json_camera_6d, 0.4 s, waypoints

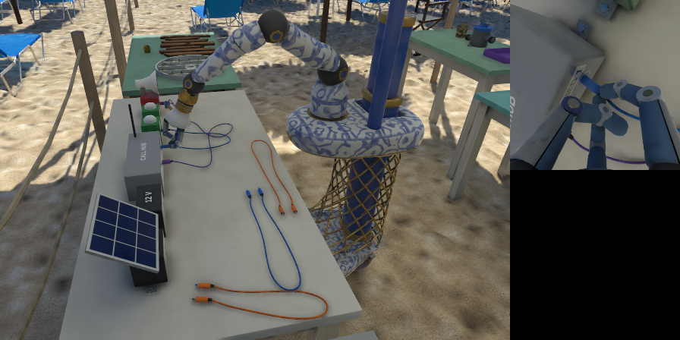R -320 -95 1393, -45 79 42, 87 28 39, 20, tips 0 28 103, 9 10 140, -7 10 139. Base. Camera 735, 1 -84 -54
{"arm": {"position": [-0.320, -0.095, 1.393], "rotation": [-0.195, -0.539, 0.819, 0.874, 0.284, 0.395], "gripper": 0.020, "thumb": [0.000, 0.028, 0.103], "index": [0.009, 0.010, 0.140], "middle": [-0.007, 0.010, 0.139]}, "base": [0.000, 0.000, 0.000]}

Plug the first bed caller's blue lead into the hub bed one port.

{"arm": {"position": [-0.315, -0.094, 1.394], "rotation": [-0.194, -0.540, 0.819, 0.868, 0.294, 0.400], "gripper": 0.012, "thumb": [0.000, -0.017, 0.133], "index": [0.014, 0.007, 0.128], "middle": [-0.015, 0.008, 0.128]}, "base": [0.001, 0.000, 0.000]}
